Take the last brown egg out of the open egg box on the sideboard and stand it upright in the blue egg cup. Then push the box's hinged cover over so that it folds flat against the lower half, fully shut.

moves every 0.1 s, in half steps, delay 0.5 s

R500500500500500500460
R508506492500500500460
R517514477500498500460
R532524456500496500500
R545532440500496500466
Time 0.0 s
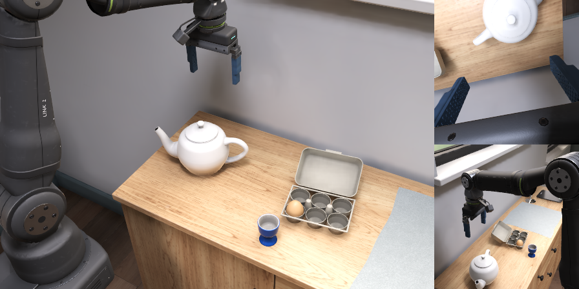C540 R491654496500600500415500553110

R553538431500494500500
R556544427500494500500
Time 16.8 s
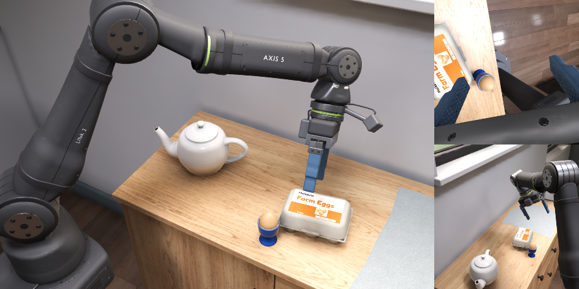C540 R539668414480585451468447421110

hold
hold
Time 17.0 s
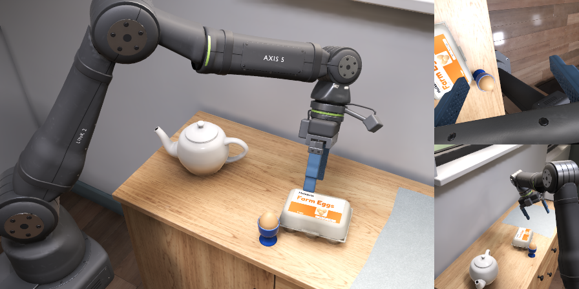C540 R539668414480585451468447421110

hold
hold
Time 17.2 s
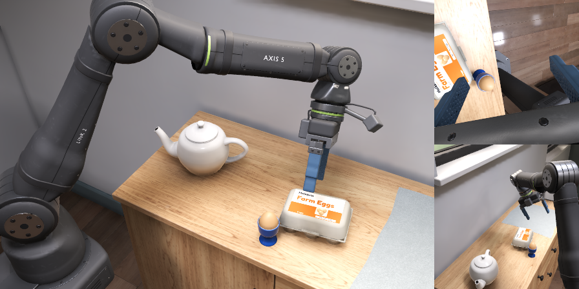C540 R539668414480585451468447421110

hold
hold
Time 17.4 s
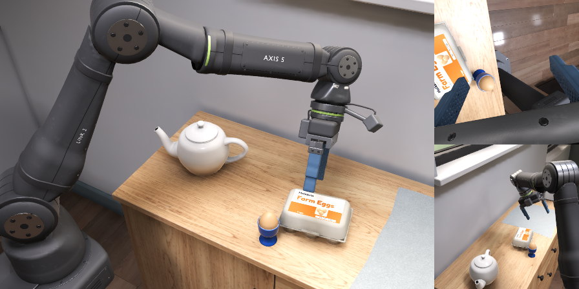C540 R539668414480585451468447421110

done
